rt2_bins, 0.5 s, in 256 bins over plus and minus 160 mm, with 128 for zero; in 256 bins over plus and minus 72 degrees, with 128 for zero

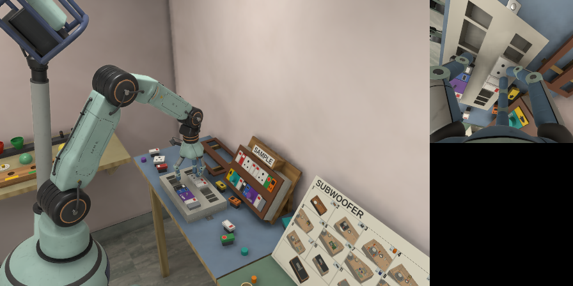R 426 185 872, 0 0 -100, 99 11 0, 48, tips 0 -62 146, 11 12 148, -12 12 148. Base. Camera 60 -991 1735, 31 80 -51, 93 -38 -2

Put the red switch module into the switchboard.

0 127 130 131 128 128 132 169 128 128 128 132 125 127 126 123 127 128 128 128
